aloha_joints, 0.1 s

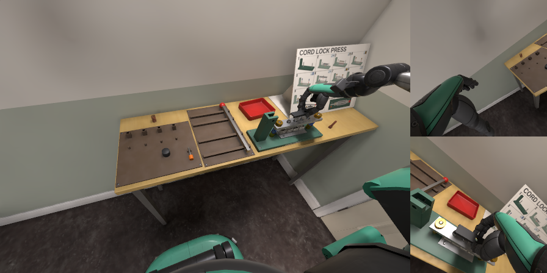R joints 77 106 -78 104 93 -43 0, 435 -536 128, 0 0 -100, 100 -3 0, 16, tips 15 29 124, 23 60 126, 6 61 125, -10 42 56, -22 41 51. L joints 94 101 -41 129 101 -91 32, 351 349 370, 0 0 -100, -100 0 0, 96, tips 15 12 123, 21 -106 124, 4 -106 125, -13 -107 122, -28 -104 102. Torso joints 221. Base. Head -18 42. Camera 144 -26 480, 60 -23 -77, -31 -95 5
[1.636, 1.759, -0.712, 2.251, 1.756, -1.595, 0.553, 1.00, 0.015, 0.012, 0.123, 0.021, -0.106, 0.124, 0.004, -0.106, 0.125, -0.013, -0.107, 0.122, -0.028, -0.104, 0.102, 1.342, 1.849, -1.356, 1.819, 1.625, -0.749, 0.007, 0.17, 0.015, 0.029, 0.124, 0.023, 0.060, 0.126, 0.006, 0.061, 0.125, -0.010, 0.042, 0.056, -0.022, 0.041, 0.051, 0.221, 0.000, 0.000, 0.000, -0.315, 0.734]

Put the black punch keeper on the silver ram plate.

[1.636, 1.759, -0.711, 2.252, 1.757, -1.595, 0.553, 1.00, 0.015, 0.012, 0.123, 0.021, -0.106, 0.124, 0.004, -0.106, 0.125, -0.013, -0.107, 0.122, -0.028, -0.104, 0.102, 1.336, 1.853, -1.367, 1.827, 1.614, -0.721, 0.030, 0.02, 0.019, 0.057, 0.114, 0.021, 0.044, 0.120, 0.005, 0.048, 0.119, -0.011, 0.042, 0.056, -0.021, 0.041, 0.052, 0.221, 0.000, 0.000, 0.000, -0.315, 0.734]
